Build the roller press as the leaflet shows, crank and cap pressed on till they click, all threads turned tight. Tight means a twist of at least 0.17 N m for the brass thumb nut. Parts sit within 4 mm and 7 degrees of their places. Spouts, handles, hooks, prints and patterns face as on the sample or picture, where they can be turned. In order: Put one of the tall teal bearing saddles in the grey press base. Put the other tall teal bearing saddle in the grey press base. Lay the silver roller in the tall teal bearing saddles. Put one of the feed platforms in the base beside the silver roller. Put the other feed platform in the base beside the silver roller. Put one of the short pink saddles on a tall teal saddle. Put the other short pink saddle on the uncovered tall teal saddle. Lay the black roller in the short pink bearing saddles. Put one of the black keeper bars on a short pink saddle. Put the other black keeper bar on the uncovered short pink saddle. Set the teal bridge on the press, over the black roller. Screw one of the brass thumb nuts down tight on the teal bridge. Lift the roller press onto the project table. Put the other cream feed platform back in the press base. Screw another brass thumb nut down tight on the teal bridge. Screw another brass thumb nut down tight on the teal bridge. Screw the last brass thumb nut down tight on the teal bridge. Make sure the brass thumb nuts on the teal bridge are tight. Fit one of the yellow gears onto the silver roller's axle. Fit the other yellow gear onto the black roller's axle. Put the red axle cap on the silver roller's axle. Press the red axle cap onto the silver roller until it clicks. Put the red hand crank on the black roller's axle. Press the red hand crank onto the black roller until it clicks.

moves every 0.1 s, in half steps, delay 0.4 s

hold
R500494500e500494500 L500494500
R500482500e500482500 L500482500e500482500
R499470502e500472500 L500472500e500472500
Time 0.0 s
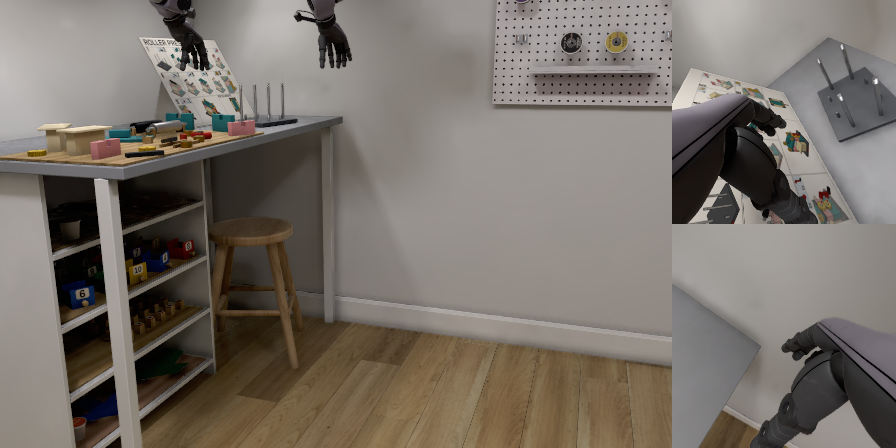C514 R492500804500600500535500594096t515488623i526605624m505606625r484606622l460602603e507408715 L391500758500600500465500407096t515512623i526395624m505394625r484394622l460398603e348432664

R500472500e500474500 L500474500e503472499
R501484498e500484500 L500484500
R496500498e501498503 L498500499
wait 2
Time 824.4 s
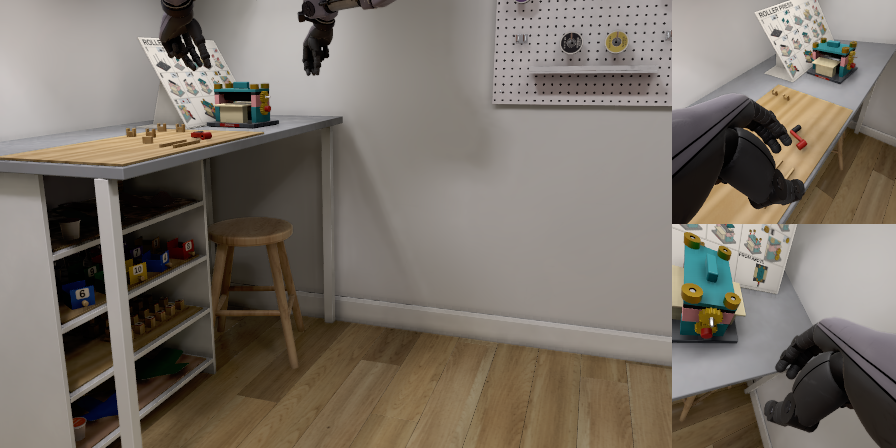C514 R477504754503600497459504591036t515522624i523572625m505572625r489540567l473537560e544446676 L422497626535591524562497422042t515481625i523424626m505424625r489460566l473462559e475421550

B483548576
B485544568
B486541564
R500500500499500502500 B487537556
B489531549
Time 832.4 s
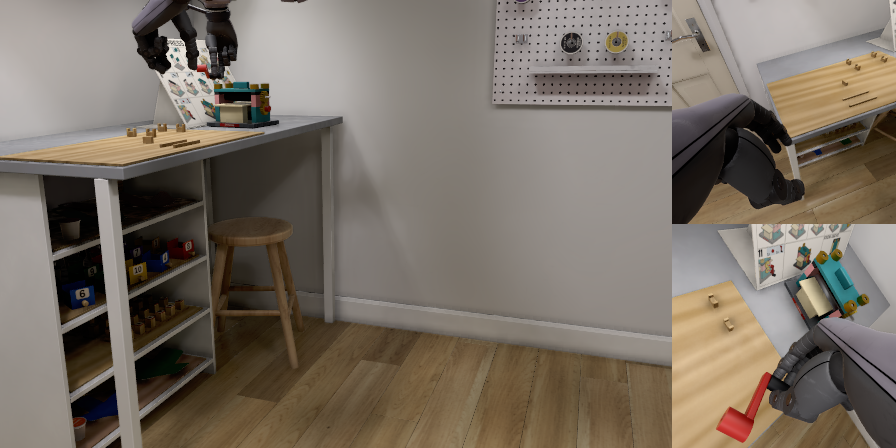C514 R420504697501593464498536593011t515534624i522560626m505560625r488543556l472540550e500445671 L429497546518591538593497463042t515481625i523424626m505424625r489460566l473462559e516421506

B526448427
B525451431
B522457439
Rt504517494i499490496 B519464449
B514473462
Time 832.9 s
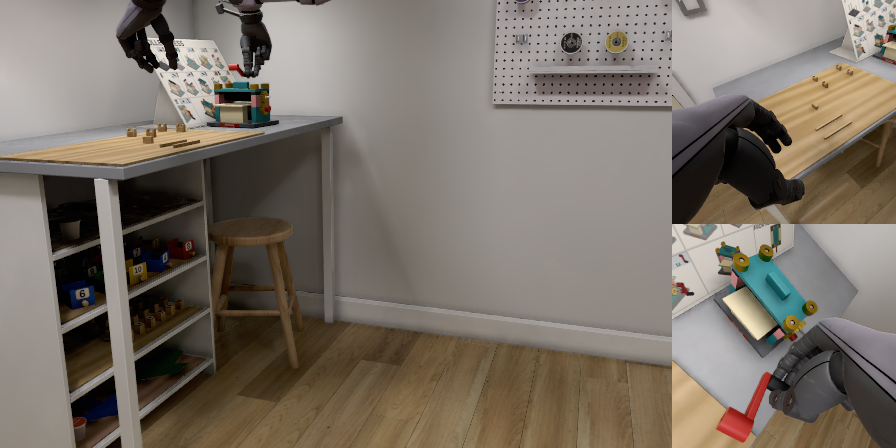C514 R439504734492593465520536591011t515534624i522560626m505560625r488543556l472540550e511445689 L412497585526591533582497442042t515481625i523424626m505424625r489460566l473462559e488422526

B509483475
hold
hold
hold
hold
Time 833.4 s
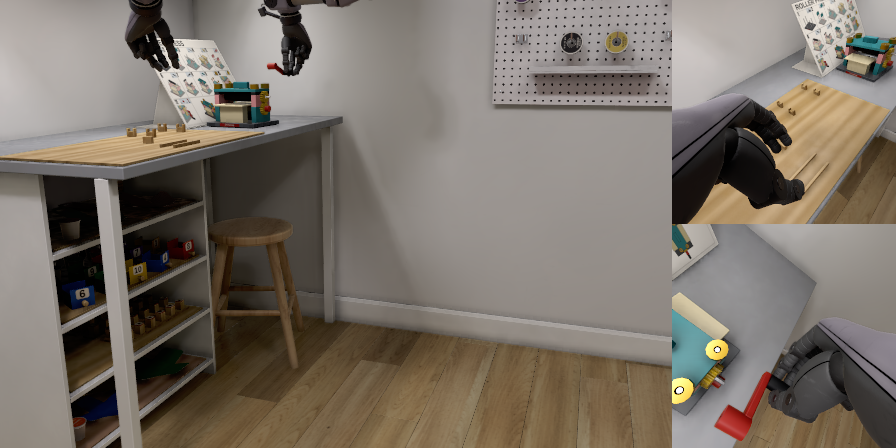C514 R464504762485593467538536585011t516533624i522560625m505559625r488543556l472540550e525445703 L407497622533591527568497426042t515481625i523424626m505424625r489460566l473462559e468422548

Rt501517494
hold
hold
R500536500
R499574502
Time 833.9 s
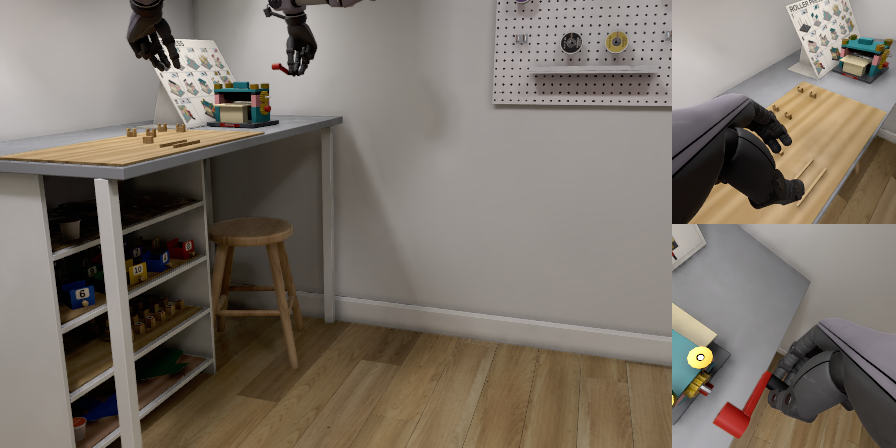C514 R466504763484593468540536584011t516533624i522560625m505559625r488543556l472540550e526445703 L407497625533591526566497425042t515481625i523424626m505424625r489460566l473462559e466421549

R498588499
R499586502
R500566500
R500542500
R500520500
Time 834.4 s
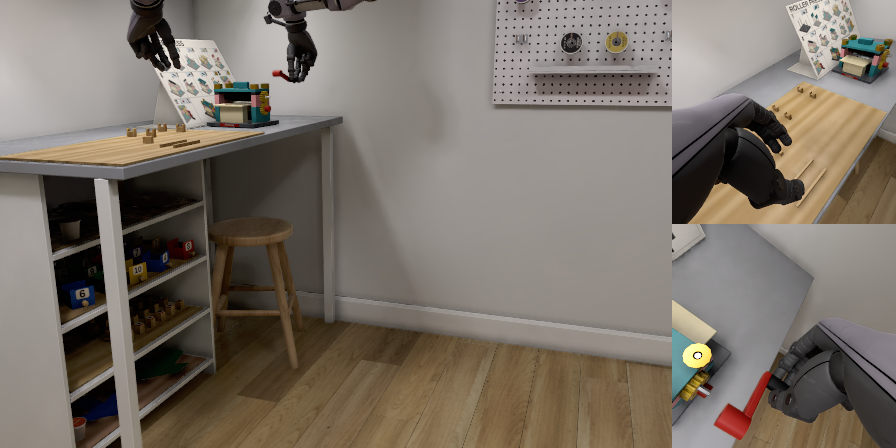C514 R466511764485593467540536584011t516533624i522560625m505559625r488543556l472540550e523447702 L407497625533591526566497425042t515481625i523424626m505424625r489460566l473462559e466422549

hold
hold
R500498500499500502500
hold
hold
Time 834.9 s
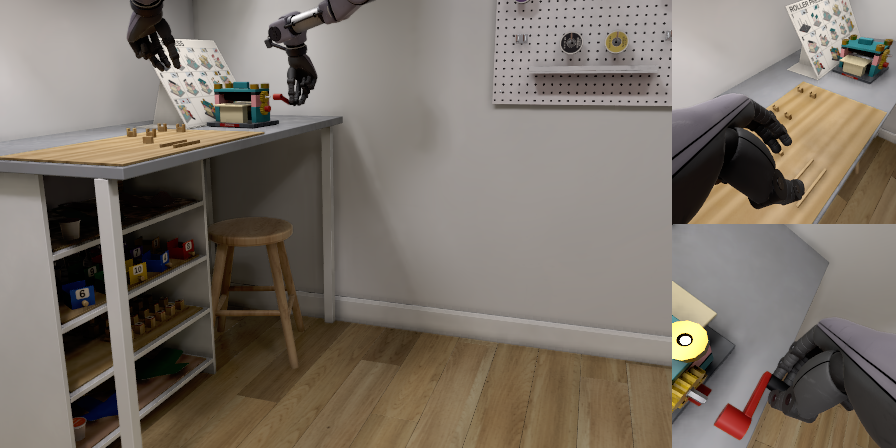C514 R466527764484593468540536584011t516533624i522560625m505559625r488543556l472540550e517449700 L407497625533591526566497425042t515481625i523424626m505424625r489460566l473462559e466421550

hold
hold
R500500500
R498500499
hold
hold
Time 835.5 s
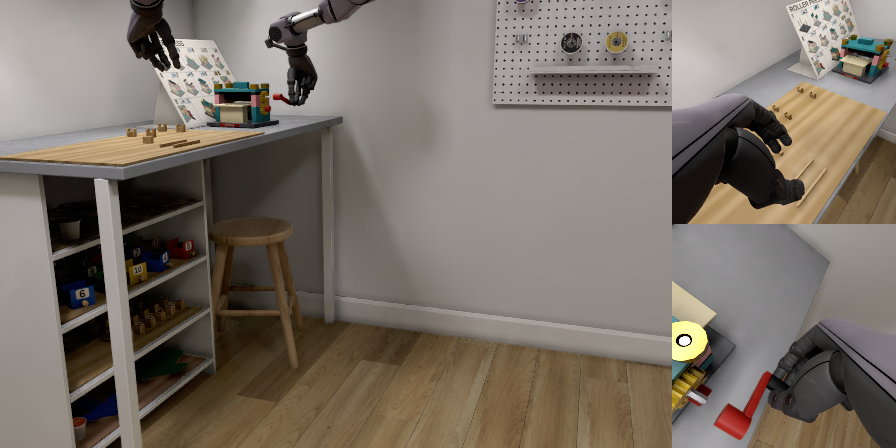C514 R466526764484593467540537584011t516533624i522560625m505559625r488543556l472540550e518449700 L407497625533591526566497425042t515481625i523424626m505424625r489460566l473462559e466421549

hold
R496500504502500501500
R492500507504500502500
R489500508504498502500
R489500508503498504500t500517494
R492500507
R496500504502500501500
